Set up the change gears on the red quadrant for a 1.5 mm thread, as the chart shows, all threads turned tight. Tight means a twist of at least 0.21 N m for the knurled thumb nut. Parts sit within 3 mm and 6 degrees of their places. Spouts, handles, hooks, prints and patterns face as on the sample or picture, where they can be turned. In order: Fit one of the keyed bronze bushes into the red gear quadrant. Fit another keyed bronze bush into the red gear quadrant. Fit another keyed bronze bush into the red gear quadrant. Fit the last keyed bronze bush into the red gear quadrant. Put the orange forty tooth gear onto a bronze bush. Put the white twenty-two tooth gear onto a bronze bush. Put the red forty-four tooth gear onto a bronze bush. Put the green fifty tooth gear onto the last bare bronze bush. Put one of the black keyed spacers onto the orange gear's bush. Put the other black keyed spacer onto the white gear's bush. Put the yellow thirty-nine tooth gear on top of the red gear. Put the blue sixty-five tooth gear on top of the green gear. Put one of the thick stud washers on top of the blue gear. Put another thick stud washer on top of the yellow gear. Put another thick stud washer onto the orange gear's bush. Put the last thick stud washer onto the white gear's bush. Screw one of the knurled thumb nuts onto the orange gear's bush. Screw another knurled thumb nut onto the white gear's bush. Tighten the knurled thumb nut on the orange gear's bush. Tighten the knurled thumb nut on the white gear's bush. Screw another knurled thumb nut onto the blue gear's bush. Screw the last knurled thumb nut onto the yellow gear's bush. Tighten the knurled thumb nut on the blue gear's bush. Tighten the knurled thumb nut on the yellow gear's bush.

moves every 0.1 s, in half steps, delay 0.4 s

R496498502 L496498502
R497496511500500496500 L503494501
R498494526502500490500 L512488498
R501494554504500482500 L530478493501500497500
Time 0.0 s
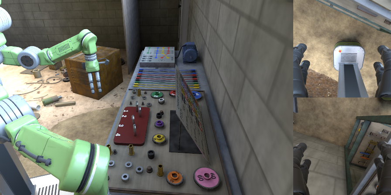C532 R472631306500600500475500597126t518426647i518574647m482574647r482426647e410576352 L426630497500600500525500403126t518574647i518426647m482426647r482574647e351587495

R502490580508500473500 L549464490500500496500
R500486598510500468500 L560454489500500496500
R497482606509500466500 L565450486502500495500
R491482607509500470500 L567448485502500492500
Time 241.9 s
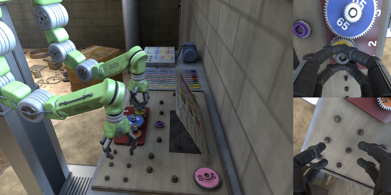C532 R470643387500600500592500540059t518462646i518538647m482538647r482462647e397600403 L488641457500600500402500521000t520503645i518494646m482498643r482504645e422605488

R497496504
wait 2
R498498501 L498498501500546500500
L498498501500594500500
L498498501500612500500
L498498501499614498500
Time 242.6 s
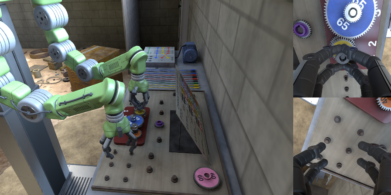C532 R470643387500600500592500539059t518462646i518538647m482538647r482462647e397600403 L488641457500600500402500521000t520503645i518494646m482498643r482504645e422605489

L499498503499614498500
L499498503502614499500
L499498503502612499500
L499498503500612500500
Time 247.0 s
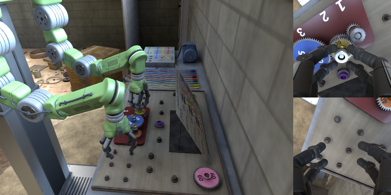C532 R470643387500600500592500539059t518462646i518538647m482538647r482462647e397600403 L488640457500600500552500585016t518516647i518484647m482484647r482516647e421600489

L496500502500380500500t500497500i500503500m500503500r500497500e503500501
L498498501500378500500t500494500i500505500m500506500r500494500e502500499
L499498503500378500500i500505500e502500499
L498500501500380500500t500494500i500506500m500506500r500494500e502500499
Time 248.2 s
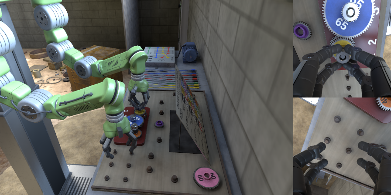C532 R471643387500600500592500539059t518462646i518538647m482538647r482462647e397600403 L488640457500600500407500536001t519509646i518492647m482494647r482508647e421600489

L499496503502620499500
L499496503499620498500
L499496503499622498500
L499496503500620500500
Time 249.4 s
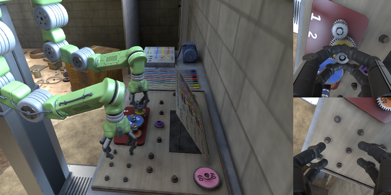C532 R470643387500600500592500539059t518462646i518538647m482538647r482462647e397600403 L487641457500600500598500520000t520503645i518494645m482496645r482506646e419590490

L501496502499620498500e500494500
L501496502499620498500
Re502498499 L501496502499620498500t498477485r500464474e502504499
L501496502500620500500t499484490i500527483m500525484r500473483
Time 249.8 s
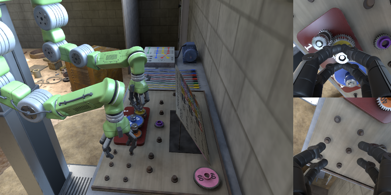C532 R470643387500600500592500539059t518462646i518538647m482538647r482462647e397600403 L487641457500600500570500428000t520503645i518494645m482496645r482506646e418586490

L501494502500612500500t499500498i500507495m500505496r500493495
L500496500500572500500t499511502i500492501m500489502r500509501
Lt499511502i500490501m500486502r500512501
L500494500499504498500t499511502i500490502m500485502r500512502
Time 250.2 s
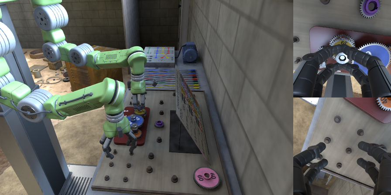C532 R470643387500600500592500539059t518462646i518538647m482538647r482462647e397600403 L487641457500600500488500401000t520503645i518494645m482497645r482505645e418585491

Lt499507500r500510501
Lt500502500i500498501m500497501r500503501
L496500500500492500500t500499500m500501500r500499500
L496500500500450500500i500501500
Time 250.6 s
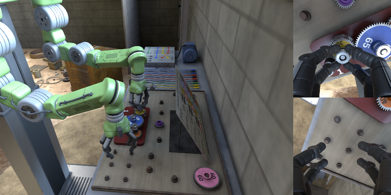C532 R470643387500600500592500539059t518462646i518538647m482538647r482462647e397600403 L488641457500600500447500415010t519513646i518487646m482488646r482513646e418583491

L496500502501406502500m500502500
L498498501500384500500
L498498501500380500500m500501500r500499500
L497500499500380500500
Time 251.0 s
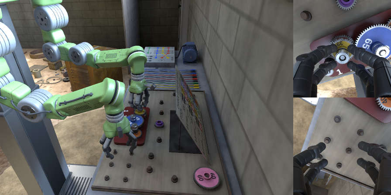C532 R470643387500600500592500539059t518462646i518538647m482538647r482462647e397600403 L488640457500600500453500412017t519517647i518483647m482482647r482518647e418583491

L498500501500378500500
L498500501500378500500
L498498501500380500500
L498498501500380500500
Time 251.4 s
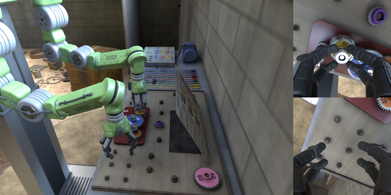C532 R470643387500600500592500539059t518462646i518538647m482538647r482462647e397600403 L488641457500600500535500406016t519516647i518484647m482484647r482516647e418587490

L498500501500380500500
L498500501500380500500
L498498501500380500500
L496498502500380500500
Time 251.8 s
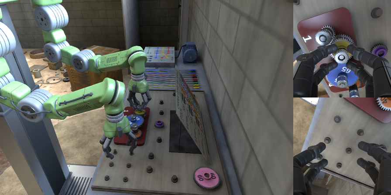C532 R470643387500600500592500539059t518462646i518538647m482538647r482462647e397600403 L488640457500600500595500469016t519516647i518484647m482484647r482516647e419592490

L498498501500380500500
L498500501500380500500
L498498501500380500500
L498498501500380500500e502506499
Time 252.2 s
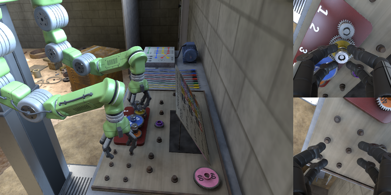C532 R470643387500600500592500539059t518462646i518538647m482538647r482462647e397600403 L488641457500600500584500554016t519516647i518484647m482484647r482516647e420597489

L498498501500380500500e501496502
L496500502498380501500
L496500502500378500500t500497500i500504500m500503500r500497500e504506500
L498498501500378500500t500495500i500506500m500505500r500495500e503500501
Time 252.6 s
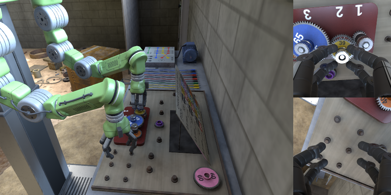C532 R470643387500600500592500539059t518462646i518538647m482538647r482462647e397600403 L488641457500600500510500599016t519516647i518484647m482484647r482516647e421601489

L498498501499380498500t500495500m500505500r500495500e503498501
L499500503499380498500t500495500i500506500m500505500r500495500
L498498501500396500500t500495500i500506500m500506500r500495500
L498498501500478500500t500497500i500506500r500495500
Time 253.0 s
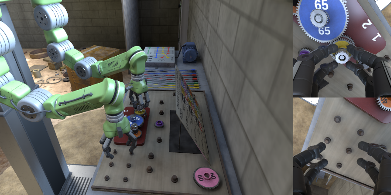C532 R470643387500600500592500539059t518462646i518538647m482538647r482462647e397600403 L487641457500600500429500570013t519514647i518486647m482485647r482515647e421602489

L498498501500568500500t500501500m500506500r500497500
L498500501500612500500t500489495i500517492m500516492r500483492
L496500502500620500500t500478488i500531480m500530481r500469481
L496498502500620500500t499471482i500540469m500538471r500460471
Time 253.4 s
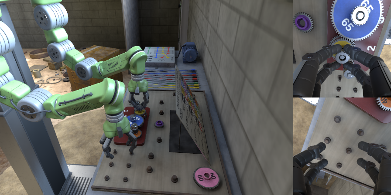C532 R470643387500600500592500539059t518462646i518538647m482538647r482462647e397600403 L487641457500600500400500502001t519509647i518492647m482490647r482510647e422603489

L498496501500620500500t499476484i500538471m500534474
L496496502500622500500m500532476r500465474
L497496504499622498500
L497496504500620500500
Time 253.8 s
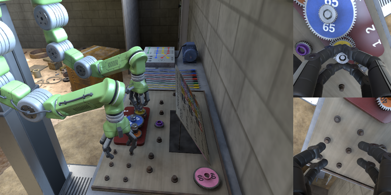C532 R471643387500600500592500539059t518462646i518538647m482538647r482462647e397600403 L488641457500600500431500573000t520503644i518495646m482498644r482504645e421601489

L499496503500620500500
L499496503500620500500
L499496503499620498500
L499496503499622498500
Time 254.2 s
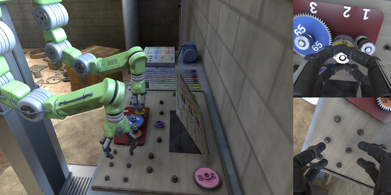C532 R470643387500600500592500539059t518462646i518538647m482538647r482462647e397600403 L487641456500600500514500599000t520502644i518494647m482498644r482504645e420597490

L499496503499620498500
L499496503499620498500
L501496502499620498500
L501496502499620498500
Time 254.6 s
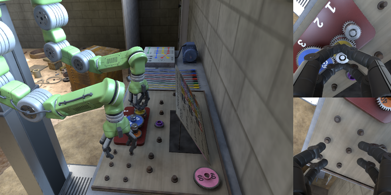C532 R470643387500600500592500539059t518462646i518538647m482538647r482462647e397600403 L487641456500600500586501551000t520502644i518494647m482498644r482504645e419593490

L501496502499620498500t498479486
L501496502500622500500t498480487
L501496502500622500500
L500496500499622498500e500490500
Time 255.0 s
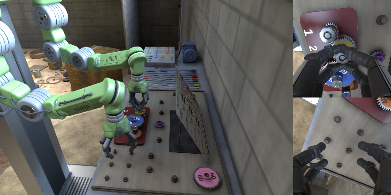C532 R470643387500600500592500539059t518462646i518538647m482538647r482462647e397600403 L487641457500600500594500465000t520500643i518494647m482498644r482504645e419589490

L500496500499620498500i500540470r500465475
L500496500500620500500t499488492i500531479m500522485r500474483e502502499
L500496500500614500500t499503500i500510493m500503497r500494496
L500496500498572501500t499514503i500493498m500487502r500509500
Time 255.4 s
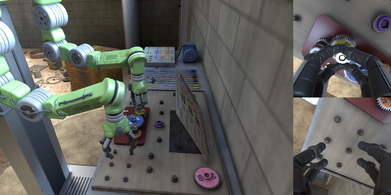C532 R470643387500600500592500539059t518462646i518538647m482538647r482462647e397600403 L487641457500600500531500405000t520500643i518493648m482498644r482505645e418585490

Lt499514504i500491499m500485503r500512501
L500496500500504500500m500484503r500513502
Lt499506502i500494501m500488503r500510502
L497500499500490500500t499502500i500498500m500497501r500504501
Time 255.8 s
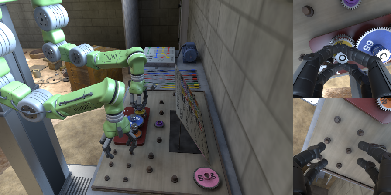C532 R470643387500600500592500539059t518462646i518538647m482538647r482462647e397600403 L487641457500600500451500413000t520503643i518493647m482498644r482504645e418585490

L496500502500450500500m500501500r500500501
L496500502500406500500r500498500
L496498502500384500500
L498498501500380500500
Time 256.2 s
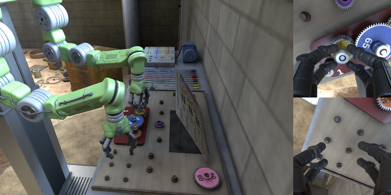C532 R470643387500600500592500539059t518462646i518538647m482538647r482462647e397600403 L488641457500600500447500415016t519516647i518484646m482481647r482518647e418584490

L498500501500378500500
L498500501500378500500m500501500
L498498501500380500500
L498498501500380500500
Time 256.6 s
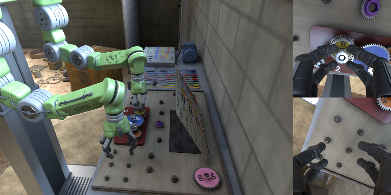C532 R470643387500600500592500539059t518462646i518538647m482538647r482462647e397600403 L487641457500600500513500401016t518516646i518484646m482483647r482517647e418587490

L496500502500380500500
L498500501500380500500
L498498501500380500500
L498498501500380500500
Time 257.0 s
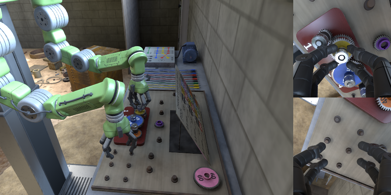C532 R470643387500600500592500539059t518462646i518538647m482538647r482462647e397600403 L488641457500600500586500448016t518516646i518484646m482484647r482517647e419592490

L498498501500380500500
L498498501500380500500
L498500501500380500500
L498500501500380500500e504506498
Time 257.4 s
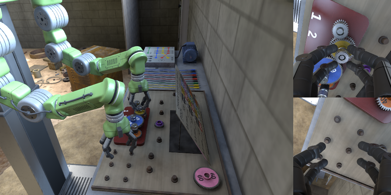C532 R470643387500600500592500539059t518462646i518538647m482538647r482462647e397600403 L487641457500600500594500534016t518516646i518484646m482484647r482517647e420597490

L498498501500378500500
L498498501500380500500e505502497
L496500502500380500500
L496498502498380501500t500498500i500502500m500503500r500497500
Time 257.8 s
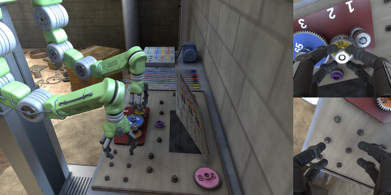C532 R470643387500600500592500539059t518462646i518538647m482538647r482462647e397600403 L487641457500600500532500595016t518516646i518484646m482484647r482517647e421601489

L498498501500380500500t500495500i500504500m500505500r500494500
L499500503500380500500m500505500
L498498501499380498500t500495500i500504500m500505500r500494500
L498498501500396500500t500495500i500504500m500506500r500494500
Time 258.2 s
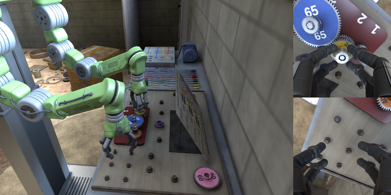C532 R470643387500600500592500539059t518462646i518538647m482538647r482462647e397600403 L487641457500600500446500584016t518516646i518484646m482484647r482516647e421602489

L498498501500478500500t500499500i500504500m500506500r500497500
L498498501500568500500t500501500i500504501m500501500r500501500
L498500501500612500500i500505500r500501499
L498500501500620500500t500494498i500508497m500510496r500489496
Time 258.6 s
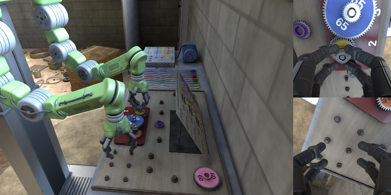C532 R470643387500600500592500539059t518462646i518538647m482538647r482462647e397600403 L487641457500600500401500512007t518511647i518488646m482489647r482510647e422606488

L498498501500622500500t500482492i500522487m500525487r500473487
L496498502500620500500t500474485i500534476m500536475r500462475
L496498502500620500500t499474484i500536474m500538472r500461472
L498498501500622500500
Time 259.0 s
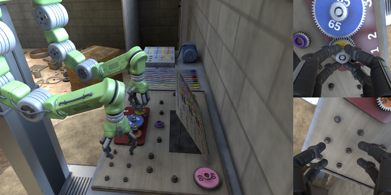C532 R470643387500600500592500539059t518462646i518538647m482538647r482462647e397600403 L488641457500600500417500556004t519511647i518491647m482492647r482510647e422605488

L498496501500622500500
L498496501500620500500
L499496503500620500500
L499496503500620500500
